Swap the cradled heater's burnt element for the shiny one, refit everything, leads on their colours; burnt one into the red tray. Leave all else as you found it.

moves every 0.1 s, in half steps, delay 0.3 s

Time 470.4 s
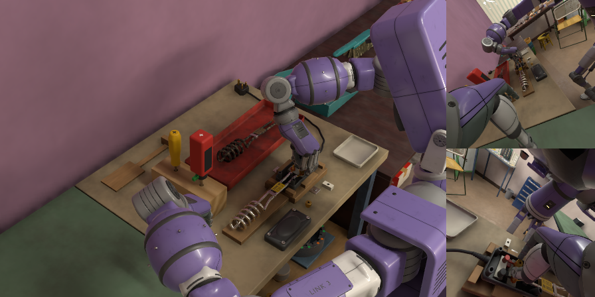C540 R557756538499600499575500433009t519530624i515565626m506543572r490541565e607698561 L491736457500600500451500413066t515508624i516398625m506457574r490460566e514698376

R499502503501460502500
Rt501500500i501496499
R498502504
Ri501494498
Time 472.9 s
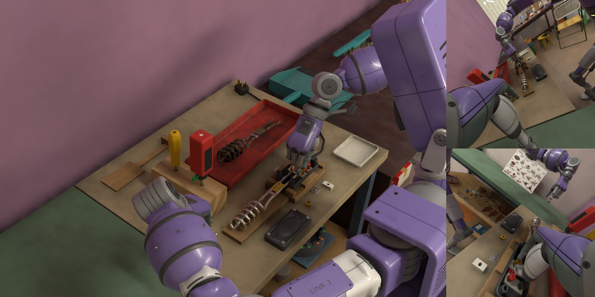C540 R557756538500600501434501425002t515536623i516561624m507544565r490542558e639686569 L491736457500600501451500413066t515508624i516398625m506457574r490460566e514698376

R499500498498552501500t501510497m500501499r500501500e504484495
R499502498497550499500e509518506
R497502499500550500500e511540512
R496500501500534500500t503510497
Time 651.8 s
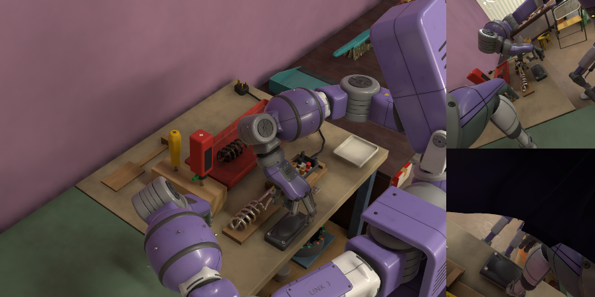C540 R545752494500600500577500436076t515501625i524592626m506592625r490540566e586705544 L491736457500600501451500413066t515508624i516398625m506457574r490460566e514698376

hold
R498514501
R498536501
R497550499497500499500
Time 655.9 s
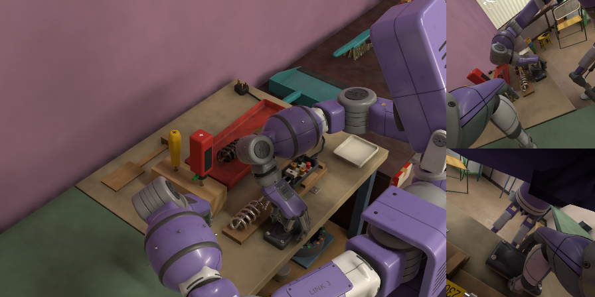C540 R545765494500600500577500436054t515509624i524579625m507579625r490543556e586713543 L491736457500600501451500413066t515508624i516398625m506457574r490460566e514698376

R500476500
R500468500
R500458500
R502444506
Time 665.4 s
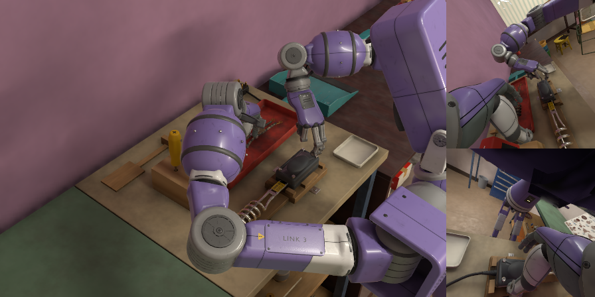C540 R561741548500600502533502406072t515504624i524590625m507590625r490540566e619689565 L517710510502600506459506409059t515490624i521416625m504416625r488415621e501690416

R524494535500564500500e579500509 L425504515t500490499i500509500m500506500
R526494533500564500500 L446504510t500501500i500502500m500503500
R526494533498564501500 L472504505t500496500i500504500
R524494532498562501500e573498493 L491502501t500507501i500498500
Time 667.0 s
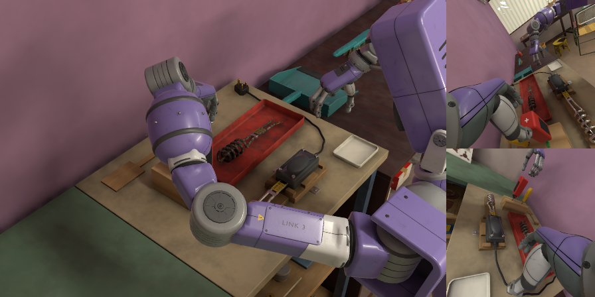C540 R579736574500600500402500481072t515504624i524590625m507590625r490540566e674690564 L493704514503600507456508411052t515487625i521420625m504419625r488419622e502687428

L500502500500502500500
L498508501500510500500
L498516504498520501500
L498528504498522501500
L498542501500520500500
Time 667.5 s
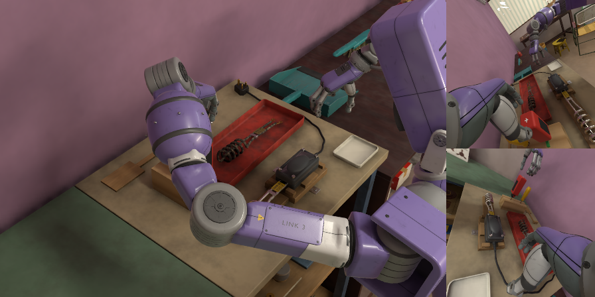C540 R579736574500600500402500482072t515504624i524590625m507590625r490540566e674690564 L493704514503600507454508411052t515487625i521420625m504419625r488419622e502687428

L499554498500512500500
L498562501e496526491
L498566501e495526489
L500566500e496530488
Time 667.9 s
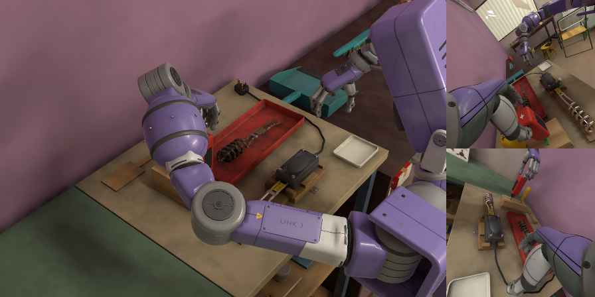C540 R579736574500600500402500482072t515504624i524590625m507590625r490540566e674690564 L493711514504600506441507419052t515487625i521420625m504419625r488419622e502690432

L499560498e498530489
L500548500500500500500e498518494
L502530499e499514496
Le499504498
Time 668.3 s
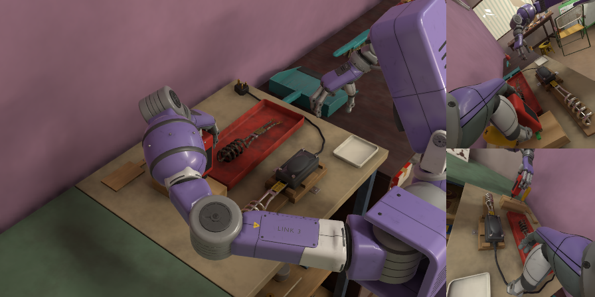C540 R579736574500600500402500482072t515504624i524590625m507590625r490540566e674690564 L492725514504600506441507419052t515487625i521420625m504419625r488419622e501697429

hold
hold
R500500500t501500500
Rt517506501i500509499m500504500r500500501
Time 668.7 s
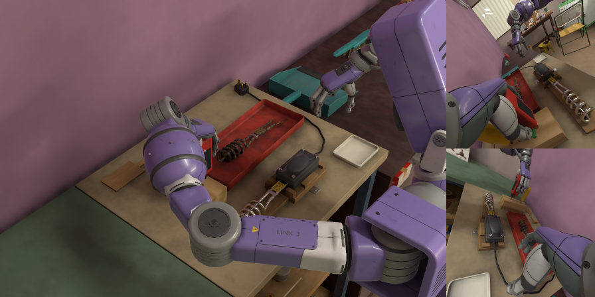C540 R579736574500600500402500482072t515504624i524590625m507590625r490540566e674690564 L493730514504600506441507419052t515487625i521420625m504419625r488419622e501700428

Rt544532494i501524494m499515500r500499516
Rt556558478i502540483m499540494r497525548
Rt538576460i502540476m498549485r494577548
Rt501573454i501525483m498540482r493598518
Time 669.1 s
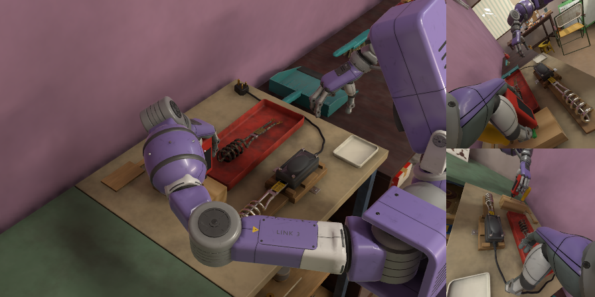C540 R579736574500600500402500482072t524506625i524595625m507592625r490540567e674690564 L493730514504600506441507419052t515487625i521420625m504419625r488419622e501699428

Rt485548468i500511490m499521486r496577489
Rt484525482i500506494m500510491
Rt493505499i501500500m500497502r500510492
Rt494493510i502491509m500450520r501478513
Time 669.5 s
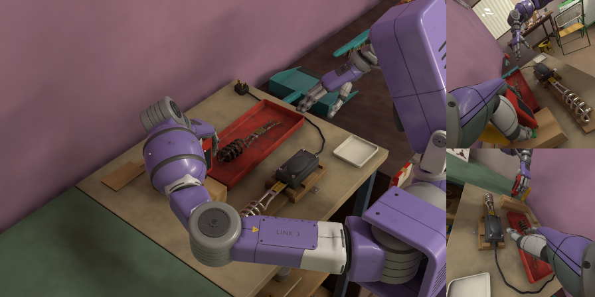C540 R579736574500600500402500482036t570589583i526638603m504644611r483621615e674690564 L493730514504600506441507419052t515487625i521420625m504419625r488419622e501699428

Rt489484517i502476519m500402500r504424511
Rt480480516i502473518m501403459r507400474
Rt478483510i501481511m502441442r506426445
Rt485493502i500490505r503471444
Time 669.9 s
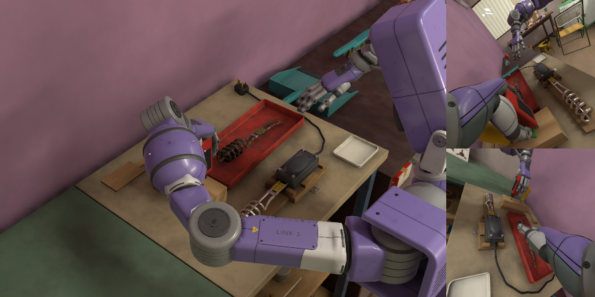C540 R579736574500600500402500482014t556599581i527635606m504621623r484627612e674690564 L493730514504600506441507419052t515487625i521420625m504419625r488419622e501699428

Rt493496500
Rt499497502i500498501m500500493
Rt500497502m500501495 Lt500497500i500503500m500503500r500503500
Rt500498501 Lt500494500i500505500m500505500r500505500
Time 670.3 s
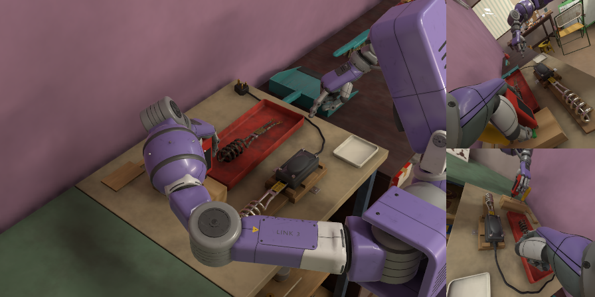C540 R579736574500600500402500482000t533581593i529611621m506540570r490537563e674690564 L493730514504600506441507419052t515487625i521420625m504419625r488419622e501699428

hold
Lt500495500i500505500m500505500r500505500
Lt500496500i500505500m500505500r500505500
Lt500501499i500499500m500505500r500505500
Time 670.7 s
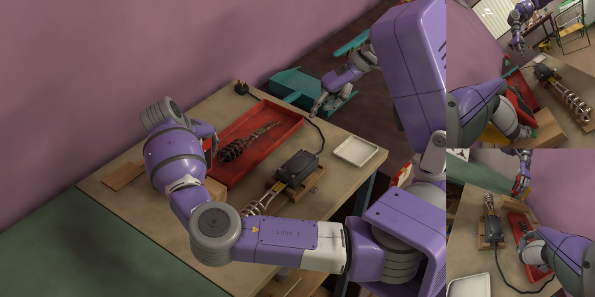C540 R579736574500600500402500482000t533578594i529610622m506540564r490537559e674690564 L493730514504600506441507419045t515483625i521423625m504423625r488422622e501699428

Lt500490498i500505499m500502499r500505500
Lt503466489i499518495m500509497
Lt506447475i499530490m501515495
Lt508443468i499533487m501518493r500510497
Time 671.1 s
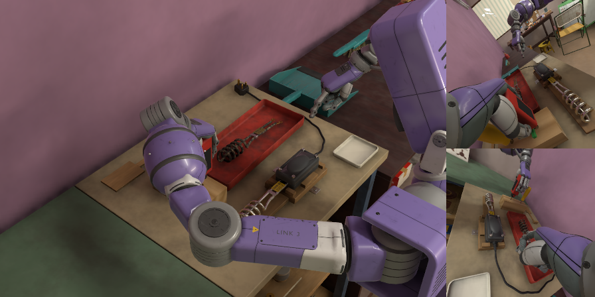C540 R579736574500600500402500482000t533578594i529610622m506540564r490537559e674690564 L493730514504600506441507419041t515482624i521426625m504426625r488428622e501699428

Li499534486m501519493
Li499535486m500520493
Lt507444467r501508498
hold
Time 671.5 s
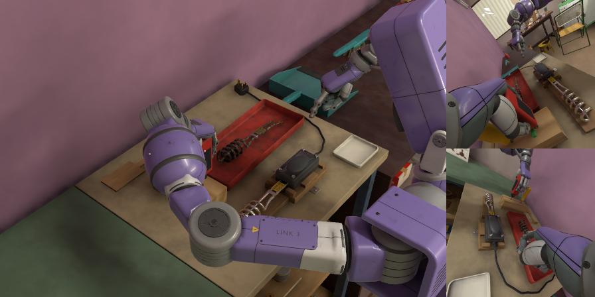C540 R579736574500600500402500482000t533578594i529610622m506540564r490537559e674690564 L492730514504600505441506419035t516478624i521428625m504427625r487431621e501699428

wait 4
L500498500
L500484500
L501468502
L501446502
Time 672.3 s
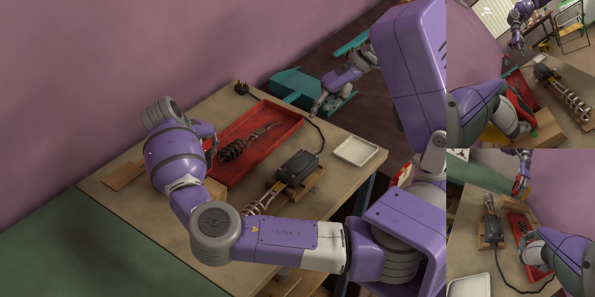C540 R579736574500600500402500482000t533578594i529610622m506540564r490537559e674690564 L492730514503600505441506419035t516478624i521428625m504427625r487433621e501699428

L501436502
L501428502
L503426501
L503434501502498499500
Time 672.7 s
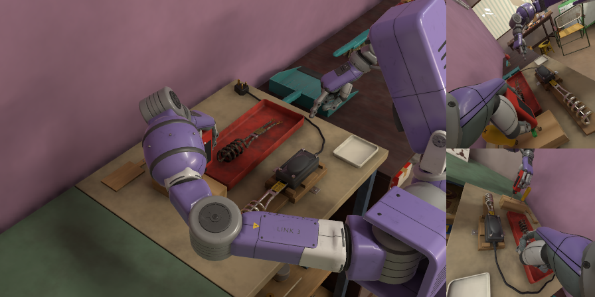C540 R579736574500600500402500482000t533578594i529610622m506540564r490537559e674690564 L492723514503600505441506419035t516478624i521428625m504427625r487433621e501697429

L504448502500494500500e503470505
L511462509500482500500t505444467r502507498e503474491
L520476518500468500500
L525484522502458499500
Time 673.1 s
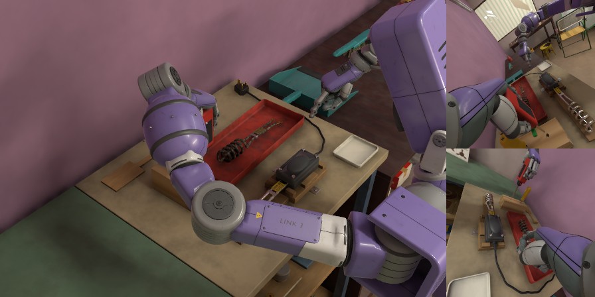C540 R579736574500600500402500482000t533578594i529610622m506540564r490537559e674690564 L493709514504600506442507419035t517478624i521428625m504427625r487433621e502690432

L528482522502456499500
L528482522500454500500
L529482524500454500500
L530482526500454500500
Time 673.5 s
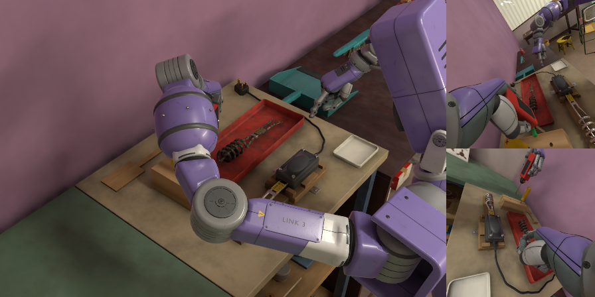C540 R579736574500600500402500482000t533578594i529610622m506540564r490537559e674690564 L497704518502600506464507407035t516478624i521428625m504427625r487433621e502686430

R499498498499500503500 L529482524500454500500e508466504
R492494491497498509500 L529482524502454499500e510462508
R484486480495498518500 L530480523502454499500
R471480469493496532500 L529482524500454500500
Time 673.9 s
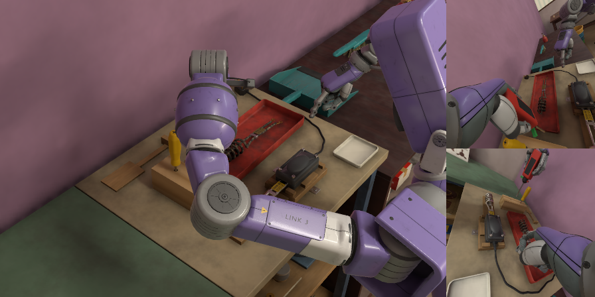C540 R579736574500600500402500482000t533578594i529610622m506540564r490537559e674690564 L503700524500600506497506400035t516478624i521428625m504427625r487433621e503682428

R461472461491494543500 L530480526500452500500
R455470453488494550500 L529482524500454500500
R450466445484492555500 L529482524500454500500t504444468
R446464443484492557500 L529482524500452500500
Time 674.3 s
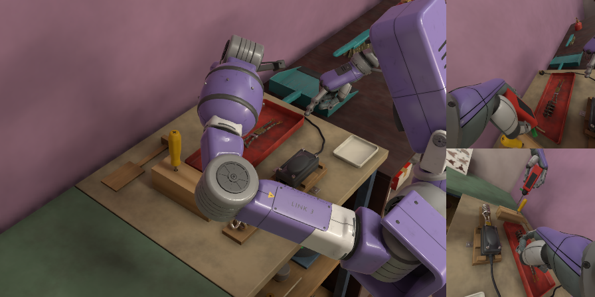C540 R574732569482598495404482480000t533578594i529610622m506540564r490537559e676692563 L509697529498600506532506405035t516478624i521428625m504427625r487433621e505674432

R448468449485494556500 L528482522500456500500
R461478461489496544500 L521488517500468500500e528470537
R474486477493496529500 L514490513502478499500e520478522
R479488480495496521500 L510492508500484500500
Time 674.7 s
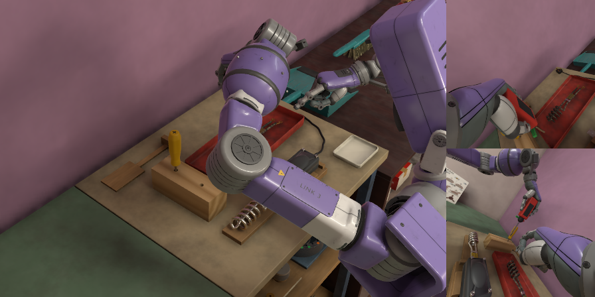C540 R562724557447583483420444479000t533578594i529610621m506540564r490537559e679696562 L515693534496600505562506422035t516478624i521428625m504427625r487432621e510667441

R479490480495498518500 L509492506500486500500
R482490481495498518500 L510494508500486500500
R481490479495496521500 L510494508500484500500
R476486475494496526500 L515490514500476500500
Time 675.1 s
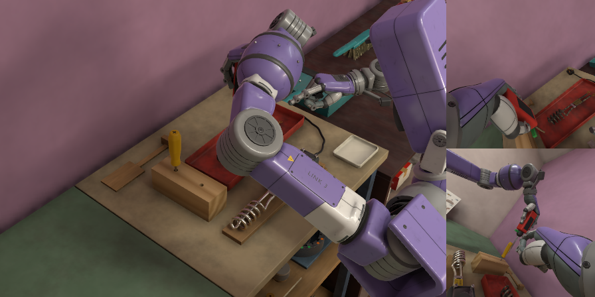C540 R555721551431569477434427481000t533578594i529610621m506540564r490537559e677701563 L518692537495600504574506433035t516478624i521428625m504427625r487432621e515662447

R468482468491496533500 L520486518500468500500
R468482471491496533500 L524486520500464500500
R473486475492498530500e460598477 L524486520498462501500
R480490482495498521500e468572478 L522486518498466501500
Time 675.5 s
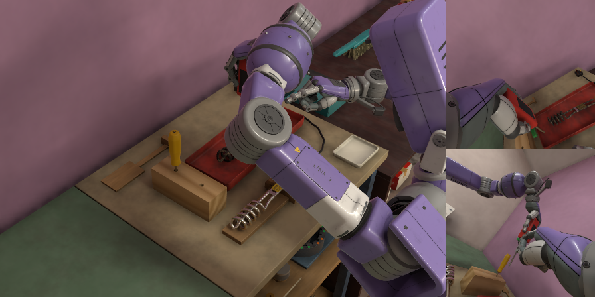C540 R550717545421555472448416483000t533578594i529610621m506540564r490537559e674714563 L520690539495600503584506446035t516478624i521428625m504427625r487432621e519660453

R492496491 L517488515500472500500
R499498498499500503500 L510492508500484500500
L504496502500494500500
hold
